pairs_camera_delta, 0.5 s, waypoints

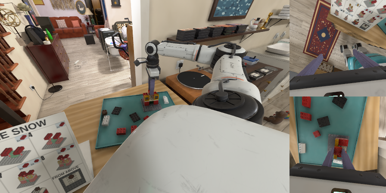R 40 -35 673, 0 77 64, -16 -64 75, 30. L -301 251 -64, 0 76 65, 50 -56 66, 128. Base. Head -60 40. Camera 533, 0 -76 -65

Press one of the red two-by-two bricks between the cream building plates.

R: position x=+4 y=+3 z=+5 rotation rx=+0.2 ry=-1.5 rz=-1.3 grip=-10 | L: position x=+0 y=+1 z=-1 | base forward=-1 left=+0 turn_left=+0.0 | head pan=+0.1 tilt=+0.0
